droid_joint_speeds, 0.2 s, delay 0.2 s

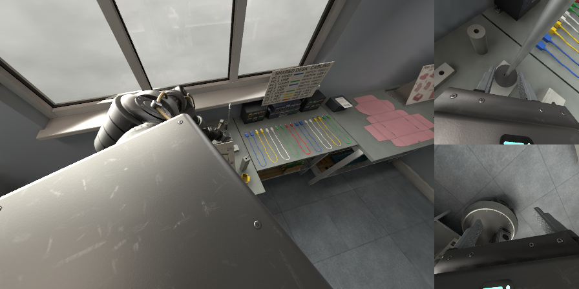R joints 14 48 -118 80 7 -31 150, 59 -401 654, 0 0 -100, -71 -71 1, 110. L joints 42 52 -115 66 22 -24 -73, 505 525 788, 70 12 -71, 17 -99 0, 47. Torso joints 927. Base. Head 55 57. Camera 91 58 1610, 32 45 -83, 82 -58 0

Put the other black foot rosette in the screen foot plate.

[0.00, 0.00, 0.00, 0.00, 0.00, 0.00, 0.00, 0.00, -0.02, -0.03, 0.01, -0.06, 0.01, 0.02, 0.02, 0.67, 0.000, 0.000, 0.000, 0.00, 0.00, 0.00]
